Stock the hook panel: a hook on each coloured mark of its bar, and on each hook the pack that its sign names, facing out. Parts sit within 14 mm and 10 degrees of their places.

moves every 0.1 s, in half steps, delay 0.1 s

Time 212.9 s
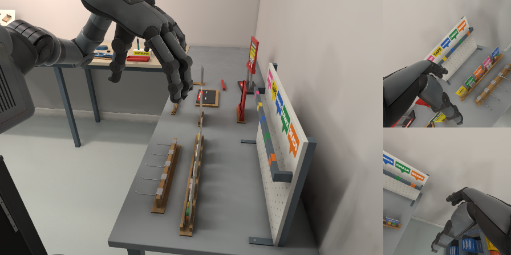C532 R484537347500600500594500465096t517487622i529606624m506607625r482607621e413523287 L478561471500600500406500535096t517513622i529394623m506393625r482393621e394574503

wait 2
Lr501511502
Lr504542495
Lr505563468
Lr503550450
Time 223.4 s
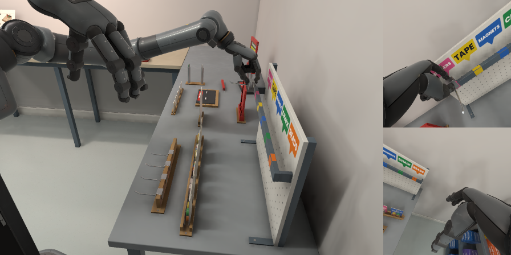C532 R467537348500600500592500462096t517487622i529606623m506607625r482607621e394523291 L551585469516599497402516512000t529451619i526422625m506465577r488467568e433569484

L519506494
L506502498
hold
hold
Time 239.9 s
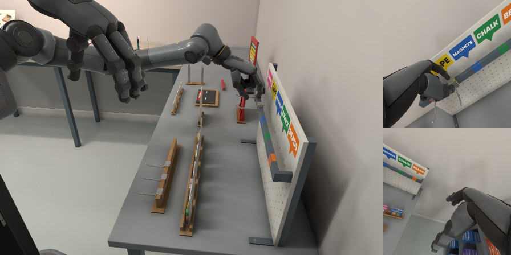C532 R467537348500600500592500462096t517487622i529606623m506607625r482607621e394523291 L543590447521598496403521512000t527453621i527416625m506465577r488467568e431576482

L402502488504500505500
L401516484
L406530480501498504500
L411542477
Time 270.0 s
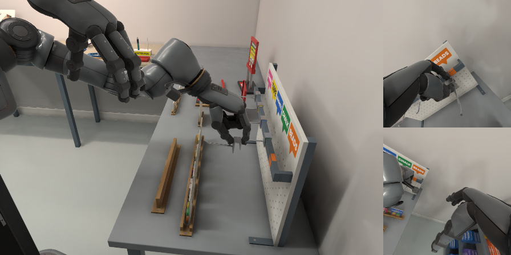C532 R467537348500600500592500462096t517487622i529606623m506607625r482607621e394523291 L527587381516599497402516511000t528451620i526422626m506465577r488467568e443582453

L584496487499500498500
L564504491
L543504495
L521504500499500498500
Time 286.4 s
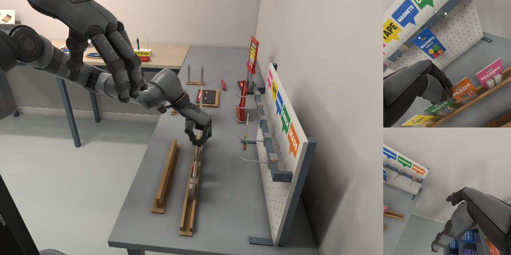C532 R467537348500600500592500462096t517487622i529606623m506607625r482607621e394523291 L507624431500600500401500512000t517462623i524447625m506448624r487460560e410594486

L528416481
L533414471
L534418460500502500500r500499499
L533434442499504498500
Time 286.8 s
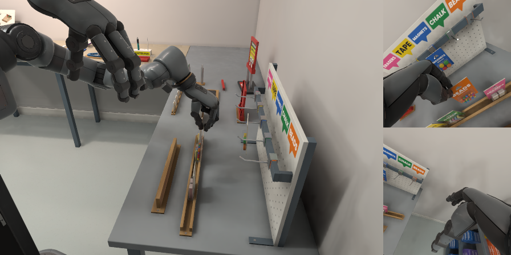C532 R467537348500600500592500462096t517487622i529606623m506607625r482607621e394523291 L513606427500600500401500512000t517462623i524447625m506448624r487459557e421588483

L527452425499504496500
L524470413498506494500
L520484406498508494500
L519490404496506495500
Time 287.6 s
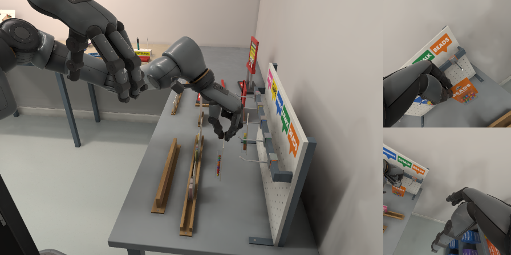C532 R467537348500600500592500462096t517487622i529606623m506607625r482607621e394523291 L523593392505600498402505520000t517462623i524447625m506448624r487458557e441583459

L504496465497502497500
L502498485
hold
hold
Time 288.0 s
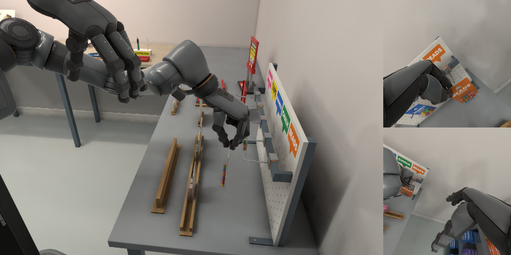C532 R467537347500600500592500462096t517487622i529606623m506607625r482607621e394523291 L525592383507600497403507522000t517462623i524447625m506448624r487458557e443582453

hold
L509500501499502498500
L517502501496506495500
L523504501494506495500
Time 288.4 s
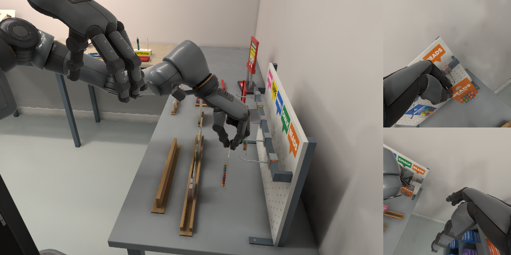C532 R467537348500600500592500462096t517487622i529606623m506607625r482607621e394523291 L526592383507600496403508522000t517462623i524447625m506448624r487458557e443582453

L527508500494504495500
L525508499
L520508498
L518510499
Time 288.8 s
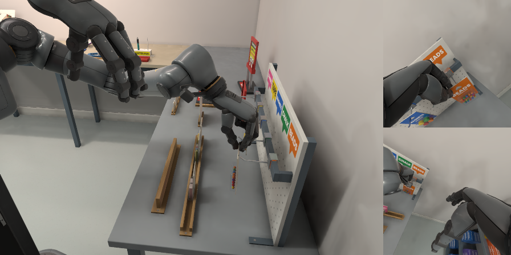C532 R467537348500600500592500462096t517487622i529606623m506607625r482607621e394523291 L531593383510599493404512525000t517462623i524447625m506448624r487458557e443582453

L520512498e505492494
L522510497e506490494
L522506497
L522508497
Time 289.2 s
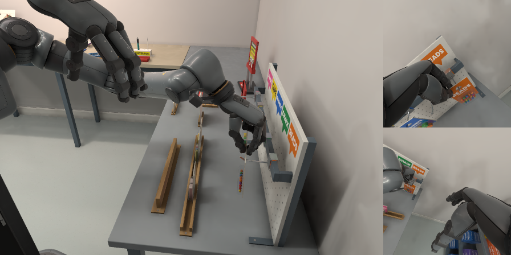C532 R467537348500600500592500462096t517487622i529606623m506607625r482607621e394523291 L536596382510599493404512525000t517462623i524447625m506448624r487458557e445580451

L520506496
L511502497
hold
hold
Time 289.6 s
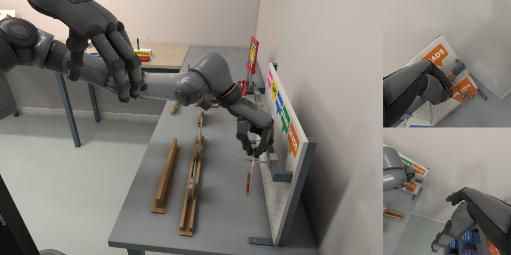C532 R467537348500600500592500462096t517487622i529606623m506607625r482607621e394523291 L540597382510599493404512525000t517462623i524447625m506448624r487458557e446579448

hold
Lt501495499i500503499m500502500
Lt500499500i500501500m500501500
Lt500501500i500499500m500499500
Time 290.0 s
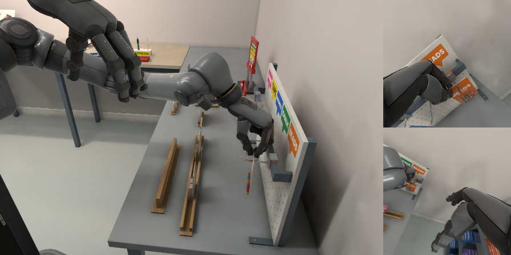C532 R467537348500600500592500462096t517487622i529606623m506607625r482607621e394523291 L540597382510599493404512525000t517462623i524447625m506447624r487458557e446579448

Lt500501500i500498500m500498500
Lt500502500i500497500m500497500
Lt500503500i500497500m500497500
Li500496500m500496500r500501502
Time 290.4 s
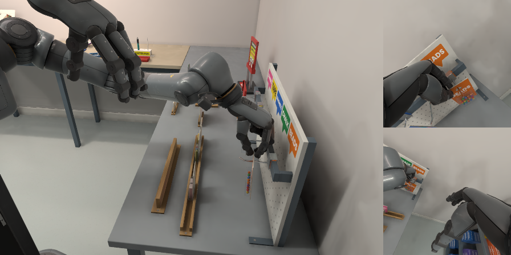C532 R467537348500600500592500462096t517487622i529606623m506607625r482607621e394523291 L540597382510599493404512525002t517464624i524445625m506445624r487458557e446579448

Lt500501500i500496500m500496500r500501505
Lr500502506
Lr500501506
L498492501m500499500r500500504
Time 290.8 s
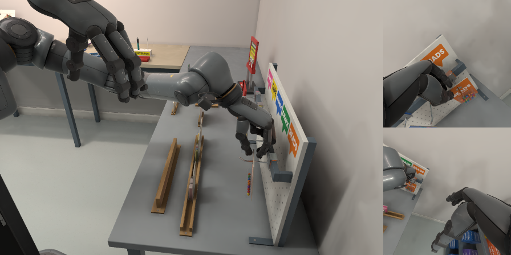C532 R467537348500600500592500462096t517487622i529606623m506607625r482607621e394523291 L540597382510599493404512525009t517466624i525441625m506441624r487460561e446579448

L498478501
L496466501r500500502
L489460503501498502500
L474466510503496503500
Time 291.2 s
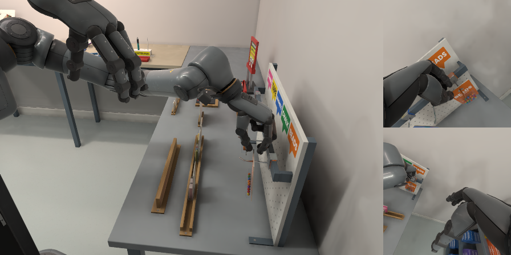C532 R467537348500600500592500462096t517487622i529606623m506607625r482607621e394523291 L540593382510599493404512525009t517466624i525440625m506440624r487460565e447578448

L457484517504492507500
L440500529507486510500
L426510537508484512500
L422526547507488510500
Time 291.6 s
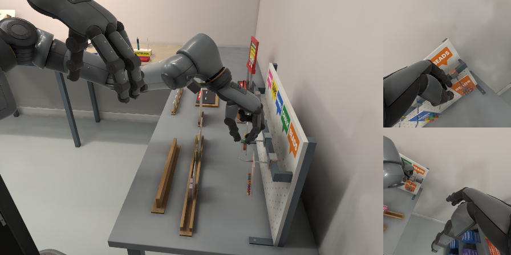C532 R467537348500600500592500462096t517487622i529606623m506607625r482607621e394523291 L531589386506600496402507519009t517466624i525440625m506440624r487460566e445579452

L428542553505492509500
L438556557502494506500e453532565
L445564559
L452572556
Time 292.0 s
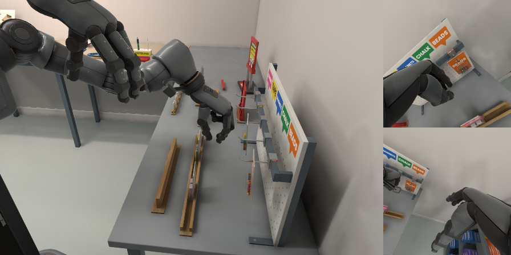C532 R467537348500600500592500462096t517487622i529606623m506607625r482607621e394523291 L515597397501600499401501512009t517466624i525440625m506440624r487460566e437586464

L458576548
L467576537
L479578521
L490568509
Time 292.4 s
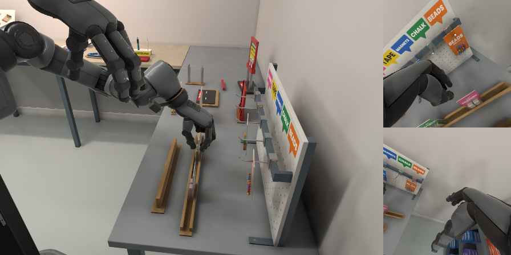C532 R467537348500600500592500462096t517487622i529606623m506607625r482607621e394523291 L505613407501600499401501512009t517466624i525440625m506440624r487460566e423593476

L497550503
L500530500
hold
hold
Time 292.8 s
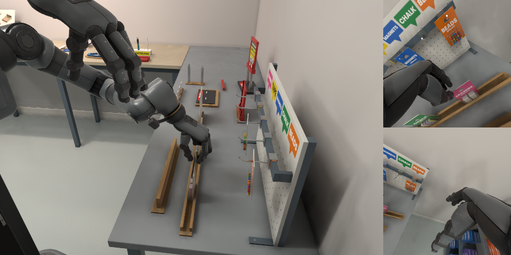C532 R467537348500600500592500462096t517487622i529606623m506607625r482607621e394523291 L504625409500600500401500512009t517466624i525440625m506440624r487460566e419596477

hold
L500518500t500495500i499506500m500505500
L500534500502500499500
L500526500t500495500i499507499m500505500
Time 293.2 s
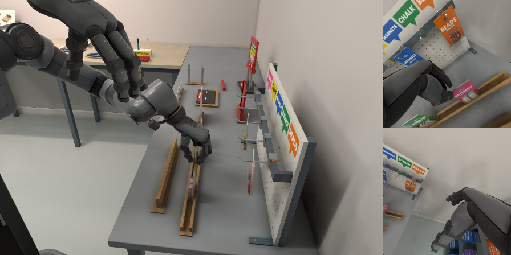C532 R467537348500600500592500462096t517487622i529606623m506607625r482607621e394523291 L504626409500600500401500512007t517465624i525441625m506441624r487460566e419596477

L500508500t500495500m500505500
Lt501497499m500501499
Lt501493497i500504498m500501498r500500498
Lt502489496i500505498m500503498r500500497
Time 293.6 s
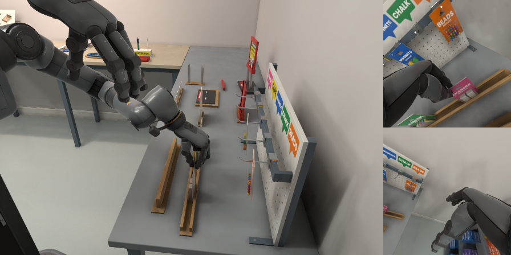C532 R467537348500600500592500462096t517487622i529606623m506607625r482607621e394523291 L504630409501600501401500512000t516462624i524446625m506446625r487460566e418597477

Lt501490496r500500497
Li500505498r500500497
L500496500i500506498m500504498r500500497
L500484500r500500497
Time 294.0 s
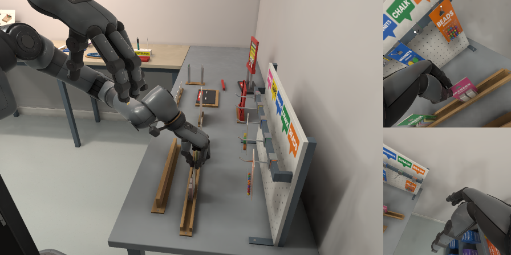C532 R467537348500600500592500462096t517487622i529606623m506607625r482607621e394523291 L504630409500600500401500512000t517460623i524446624m506446624r487460563e418597477

L502466499
L505444503r500499497
L510426505e526474504
L523412514
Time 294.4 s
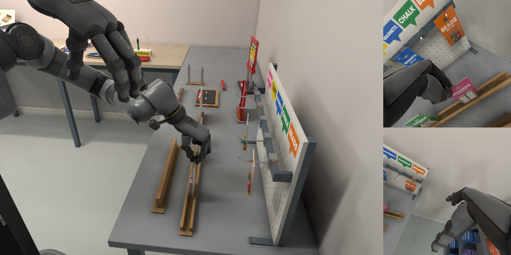C532 R467537348500600500592500462096t517487622i529606623m506607625r482607621e394523291 L505623409501600500401501512000t516461623i524447625m506446624r487460559e420595477

L536408522m500503499r500499499
L545412537500502500500
L545424551
L543446573499502498500r500499499
